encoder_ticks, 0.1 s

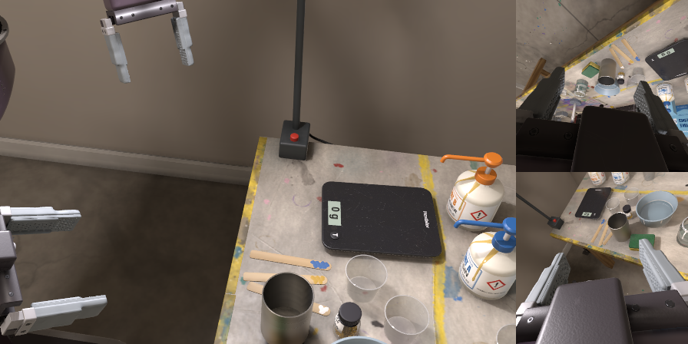R joints 30 2 44 133 -72 -60 16, 368 -157 349, 66 56 -50, 53 -82 -21, 94. L joints 26 -10 43 117 48 35 62, 344 220 333, 25 -36 -90, 78 63 -3, 94. Torso joints 880. Camera 598 -463 839, -9 69 -72, 99 15 2
2394,2065,2545,3558,1231,1370,2236,94,2342,1939,2539,3377,2596,2449,2753,94,880

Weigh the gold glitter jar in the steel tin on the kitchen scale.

2392,2058,2535,3565,1227,1374,2246,94,2342,1937,2529,3381,2588,2454,2763,94,853
